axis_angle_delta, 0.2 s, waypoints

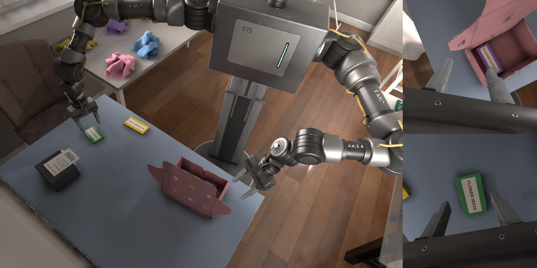R 387 -617 83, 9 18 -98, 90 -44 0, 67. L 511 85 231, 36 -42 -84, -76 -65 0, 56. Base. Camera 935 3 1016, -60 -12 -79, -32 94 10

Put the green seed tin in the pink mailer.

right position: -0.7 -1.3 -4.5; gripper: 6.4
left position: 0.1 0.0 0.0
base: 0.0 0.0 0.0
